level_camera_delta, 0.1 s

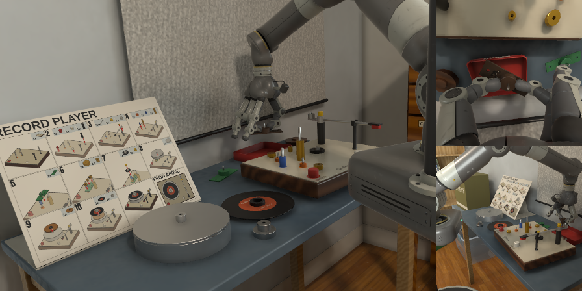R 123 287 1316, -5 100 -4, -81 -6 -58, 26, tips 0 -28 158, 30 102 174, 0 21 159, -30 95 176. Base. Camera 390, -2 24 97, 100 9 0

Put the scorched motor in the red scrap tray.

R496510517501485500485t500511495i500507495m500483492r500500500 B500500500
